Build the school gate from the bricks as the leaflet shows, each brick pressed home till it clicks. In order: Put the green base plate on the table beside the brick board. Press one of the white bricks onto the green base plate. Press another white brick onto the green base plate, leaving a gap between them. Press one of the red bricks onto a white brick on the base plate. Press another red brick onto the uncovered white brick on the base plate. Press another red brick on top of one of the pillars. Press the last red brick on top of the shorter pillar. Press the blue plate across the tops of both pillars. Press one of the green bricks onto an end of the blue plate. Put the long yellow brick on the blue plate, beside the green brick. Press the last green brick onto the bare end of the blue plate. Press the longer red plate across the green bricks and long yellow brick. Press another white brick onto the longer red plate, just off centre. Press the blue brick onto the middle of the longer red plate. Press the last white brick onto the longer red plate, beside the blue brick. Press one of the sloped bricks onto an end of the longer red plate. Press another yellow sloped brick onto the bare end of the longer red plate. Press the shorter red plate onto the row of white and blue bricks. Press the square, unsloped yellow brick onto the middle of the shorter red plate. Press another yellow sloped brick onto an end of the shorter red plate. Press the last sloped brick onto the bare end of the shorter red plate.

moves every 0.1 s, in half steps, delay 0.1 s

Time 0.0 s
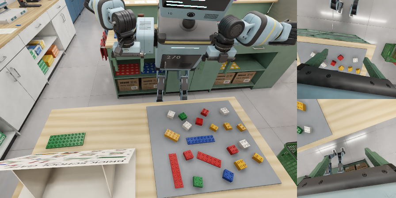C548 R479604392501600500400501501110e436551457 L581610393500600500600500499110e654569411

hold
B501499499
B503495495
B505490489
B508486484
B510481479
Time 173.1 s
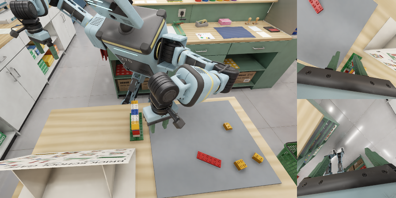C548 R368605425501600500412501548110e361550502 L517627322500600500410500456041e578593363

L592534467500464500500
L594534466500466500500
L594534466500466500500
L592534467500464500500
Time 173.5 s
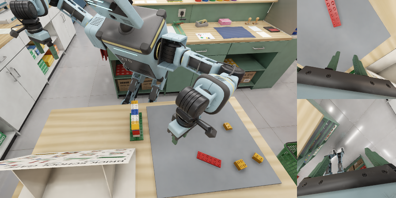C548 R368604425501600500412501548110e361550502 L537635315500600500425500434041e588598370

L592532465500464500500
L590532468500466500500
L587530469499464498500
L579528472499466498500
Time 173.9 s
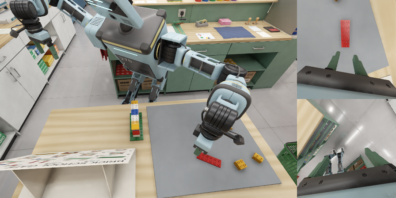C548 R368604425501600500412501548110e361550502 L557642308500600500446500416041e593601374

L556520479500472500500
L533514486500480500500
L515506494499490498500
hold
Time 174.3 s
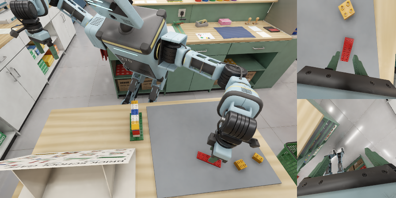C548 R368604425501600500412501548110e361550502 L566645305500600500459500409041e594601375

L500500500
hold
hold
L496508500
L492518501
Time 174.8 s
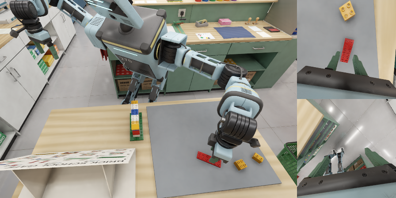C548 R368604425501600500412501548110e361550502 L566646305501600500459500409041e594602375

L494530502
L498538501
L500536500
L500530500
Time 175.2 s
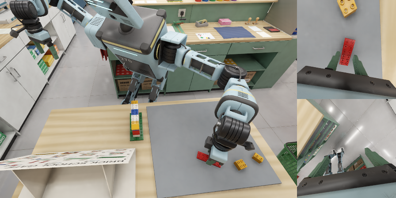C548 R368604425501600500412501548110e361550502 L565653305501600500459501409041e594603376

L500520500
L500510500
L500504500
L500504500499500503460
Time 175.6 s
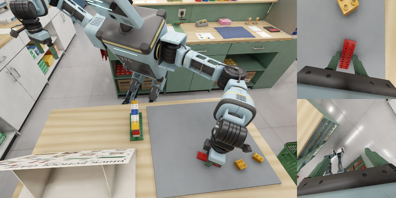C548 R368604425501600500412501548110e361550502 L565655305501600500459500409041e594603376

hold
L499504498500500500500
hold
L499502498
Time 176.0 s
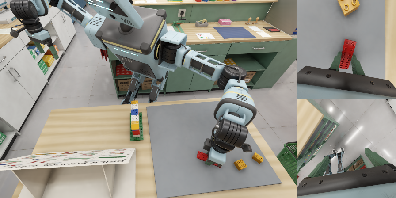C548 R368604425501600500412501548110e361550502 L565655305500600500459500409031e594604376

L500490500
Re502500499 L500470500e500488500
L496440502500506500500e497482499
L488418507500512500500e494482496
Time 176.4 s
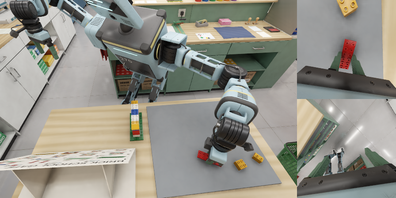C548 R368604424501600500412500548110e361550502 L565649305500600500458500409031e594601376

L461426522500520500500e494486496
L437444536500528500500e491484495
L421460545499530498500e493488494
L416468547500530500500
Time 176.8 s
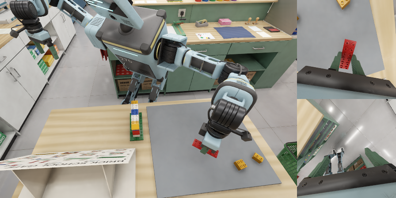C548 R368604425501600500412500548110e361551502 L553636312500600499442499419031e593598375

L414474548502532499500
L414474548502532499500
L414474548502532499500
L414472548501532502500
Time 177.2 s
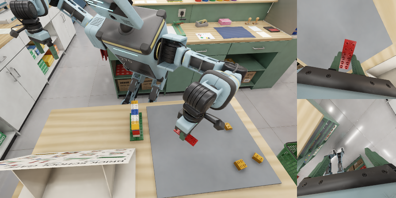C548 R368604425501600500412500548110e361550502 L533630322501600500424500435031e588596371

L414474548501530502500
L414474548500530500500e456476472
L412480549502532499500e455474473
L412486549502532499500
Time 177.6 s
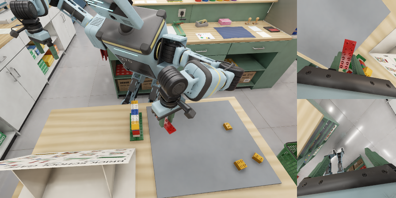C548 R368604425501600500412500548110e361550502 L514624332501600500411501455031e580592365

L412492549500532500500
L412498549501532502500
L415504545501530502500
L424508542500530500500
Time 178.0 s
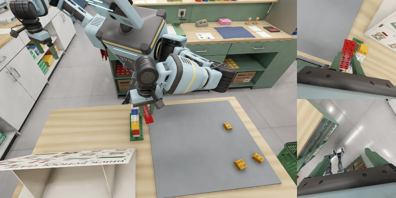C548 R368604425501600500412500548110e361550502 L495624342500600500403500477031e567589359

L446508531500524500500e455490486
L466506518500518500500e475494493
L484502509e488498496
Le497500499
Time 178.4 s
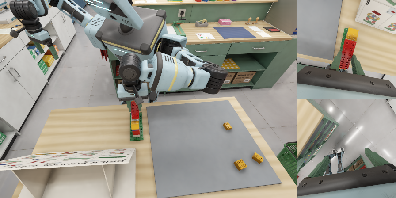C548 R368604425501600500412500548110e361551502 L486625347501600500400501490031e560588356

hold
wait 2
L502506499500502500500
L502510499
L499508498
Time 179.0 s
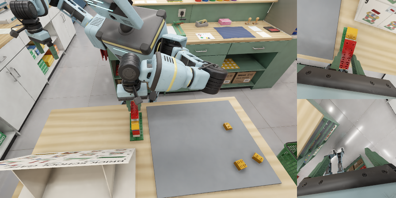C548 R368604425501600500412501548110e361551502 L486626347501600500400501491031e560588356

L499504498
L500506500
L501510502
L500512500
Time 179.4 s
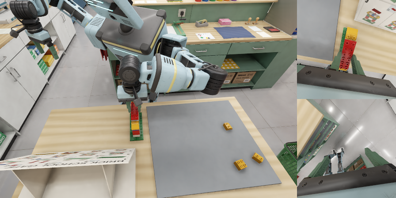C548 R368604425501600500412501548110e361551502 L486627347501600500400501491031e560589356

L500514500
L502518499
L502524499
L499530498
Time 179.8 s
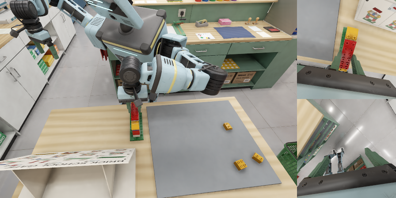C548 R368604425501600500412501548110e361550502 L486628347500600500400500491031e561589356

L499536498
hold
L502532499
hold
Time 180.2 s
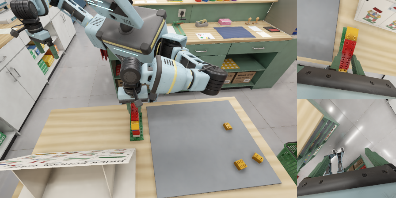C548 R368604425501600500412501548110e361551502 L486629347500600499400499491031e561590356

hold
L502516499
L502504499501500497510
L500502500
L500502500
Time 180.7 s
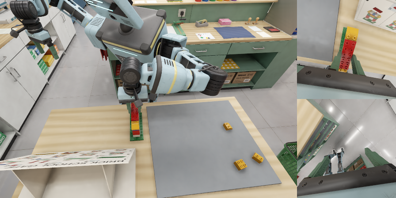C548 R368605425501600500412501548110e361551502 L487629347500600499400500491041e561590356

L500498500
L500496500
L500484500
L504468498
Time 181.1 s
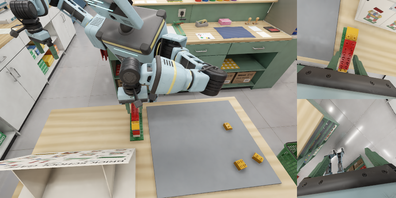C548 R368604425501600500412501548110e361551502 L487628347501600500400501491041e560589356

L519452492
L536448483500498500500
L563474470500496500500e549496519
L584506462502496499500e569512526
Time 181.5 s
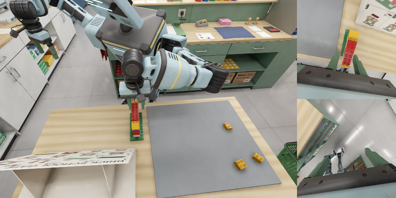C548 R368604425501600500412501548110e361550502 L492618344500600499400500491041e566587359

L593522458500494500500
L593526458500494500500
L593526458500494500500
L593526458500494500500
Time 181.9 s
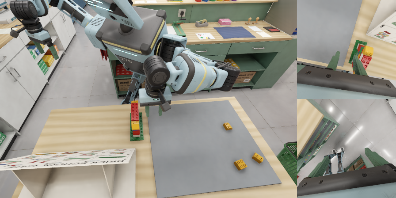C548 R368604425501600500412501548110e361551502 L512623336500600500401500486041e581593365

L593524458500496500500
L592524456500494500500
L592524456500494500500
L592524456499494498500
